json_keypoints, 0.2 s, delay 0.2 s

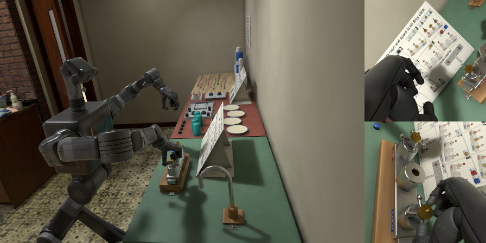R 379 46 131, -1 -1 -100, 50 86 -1, 19, tips 17 23 106, 17 71 108, 7 44 74, -10 41 64, -22 40 58. L 339 339 293, 0 0 -100, -94 34 0, 19, tips 17 -23 107, 17 -71 108, 7 -43 74, -10 -40 66, -21 -39 60. Base. Camera 664 -969 747, -19 91 -36, 98 16 -11
{"right": {"points": [380.2, 47.8, 250.5, 369.4, 29.3, 130.8, 389.1, 63.3, 130.2], "thumb": [17.3, 22.9, 106.0], "index": [16.7, 70.6, 108.2], "middle": [6.6, 43.8, 73.9], "ring": [-10.1, 41.0, 63.8], "little": [-22.0, 39.5, 58.5]}, "left": {"points": [338.5, 338.9, 412.9, 320.4, 345.2, 292.8, 357.4, 331.8, 292.9], "thumb": [16.8, -22.8, 106.7], "index": [16.9, -71.2, 107.9], "middle": [6.6, -43.3, 74.3], "ring": [-10.1, -40.4, 66.5], "little": [-21.5, -39.2, 59.8]}, "base": [0.0, 0.0, 0.000]}

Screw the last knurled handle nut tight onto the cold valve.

{"right": {"points": [380.4, 49.3, 251.2, 380.7, 29.2, 131.3, 380.8, 68.5, 131.1], "thumb": [17.4, 22.7, 106.2], "index": [16.3, 70.6, 108.1], "middle": [6.6, 43.7, 74.3], "ring": [-10.1, 41.0, 65.0], "little": [-21.0, 39.5, 59.3]}, "left": {"points": [338.6, 339.5, 412.4, 320.4, 345.7, 292.3, 357.3, 332.3, 292.4], "thumb": [16.8, -22.6, 106.8], "index": [16.9, -71.3, 108.0], "middle": [6.6, -43.2, 73.6], "ring": [-10.1, -40.6, 65.9], "little": [-21.2, -39.3, 59.9]}, "base": [0.0, 0.1, 0.000]}
